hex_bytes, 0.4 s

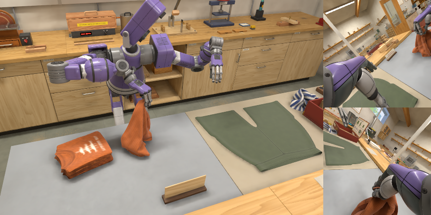R -55 704 1010, 20 97 -13, 81 -24 -54, 1, tips 14 37 125, 22 51 126, 3 54 127, -13 48 122. L 310 657 1206, -2 95 -30, 4 30 95, 96, tips 15 12 123, 21 -106 124, 4 -106 125, -13 -107 122. Base. Camera 1721, 1 58 81, 100 -2 0

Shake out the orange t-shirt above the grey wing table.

73C99D4735BF7FD7FFFFF8008008008008008008008008008008008008F378581196189E99C000800800800800800800800800800800800800800800800
